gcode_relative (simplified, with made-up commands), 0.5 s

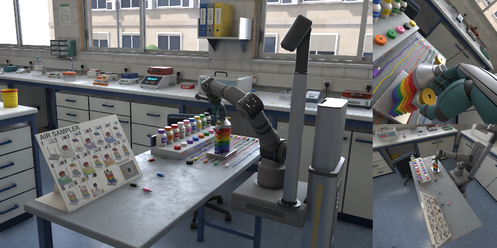R 389 -117 202, 0 1 -100, -16 -99 -1, 29, tips 12 18 104, 19 61 106, 2 59 105. Base. Camera -364 1462 606, 50 -83 -24, -86 -52 1

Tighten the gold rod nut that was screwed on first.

G91 G1 X-0.1 Y-0.5 Z-0.6 A-0.2 B0.0 C55.7 S38.6
M100 (thumb) 0.0 -1.4 1.0
M100 (index) -1.3 1.7 0.3
M100 (middle) 1.0 1.9 0.7
